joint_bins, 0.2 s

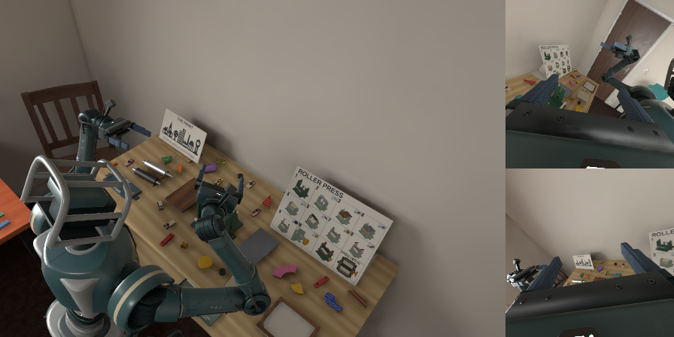R joints 69 38 -5 132 -114 87 48, 414 -165 498, 82 57 -7, 53 -79 -30, 110. L joints 47 44 13 115 -62 83 1, 376 217 440, 26 -96 -9, -93 -28 24, 110. Torso joints 359. Base. Camera -154 -721 1298, 57 44 -69, 65 -76 5

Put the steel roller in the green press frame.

128 128 128 128 128 128 128 255 130 134 121 116 127 145 111 255 128 128 128 128
